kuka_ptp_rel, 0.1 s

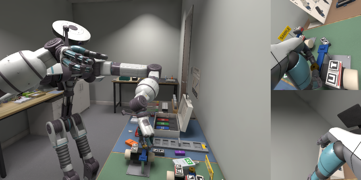R joints 73 65 -28 136 -150 85 -33, 669 -309 594, 87 46 -18, 44 -89 -13, 119, tips 21 -14 152, 30 130 154, 6 130 155. L joints 104 36 -108 110 45 -54 67, 678 3 102, 0 2 -100, -91 42 1, 9, tips 24 -37 132, 26 -76 135, 9 -56 79. Torso joints 522. Base. Camera 1140 -712 626, -58 78 -22, 80 60 0

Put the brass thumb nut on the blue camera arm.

R: PTP_REL {A1 0.20, A2 0.00, A3 0.09, A4 0.08, A5 0.11, A6 0.14, A7 -0.04}
L: PTP_REL {A1 1.84, A2 0.08, A3 -2.16, A4 -0.96, A5 4.41, A6 5.17, A7 -8.00}
L: GRIP(0.0)
